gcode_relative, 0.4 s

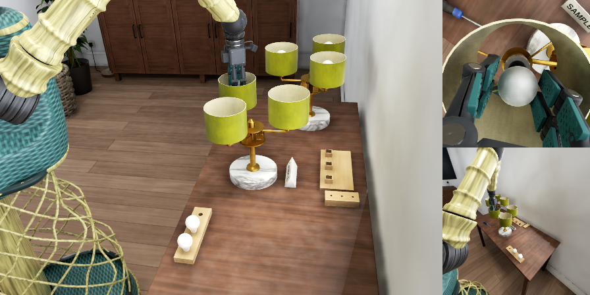R 791 -137 321, 0 0 -100, -30 -95 0, 51. Base. Camera 144 -1369 937, 35 77 -53, 89 -46 -7

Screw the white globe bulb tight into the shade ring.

G91 G1 X0.3 Y0.0 Z0.2 A0.2 B-0.2 C49.7 S51.0
